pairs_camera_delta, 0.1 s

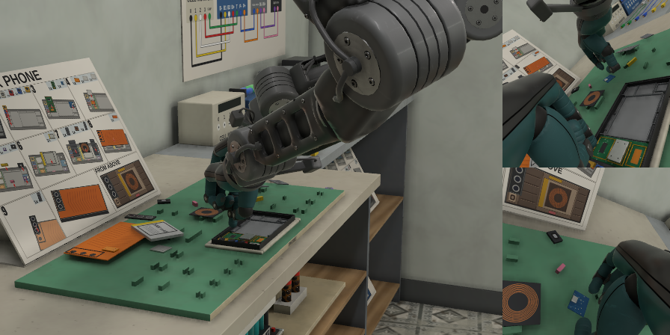R -38 51 1417, -4 98 20, -59 -18 78, 19, tips 16 23 106, 17 70 107, 6 43 74, -10 40 66. L -31 83 1223, -10 84 53, 37 53 -76, 0, tips 21 -44 81, 17 -47 124, 6 -43 75, -10 -40 66. Base. Camera 419, -1 -97 -24

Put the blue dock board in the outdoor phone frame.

R: position x=+0 y=+0 z=+1 thumb thumb_x=+0 thumb_y=+1 thumb_z=+0 index index_x=+0 index_y=-1 index_z=+0 middle middle_x=-1 middle_y=+0 middle_z=+0 ring ring_x=+0 ring_y=+0 ring_z=+0 | L: position x=-4 y=-13 z=-9 rotation rx=-12.5 ry=+4.3 rz=-10.8 index index_x=+0 index_y=-1 index_z=+1 middle middle_x=+0 middle_y=+0 middle_z=+1 ring ring_x=+0 ring_y=+0 ring_z=+0 | base forward=+0 left=+0 turn_left=+0.0
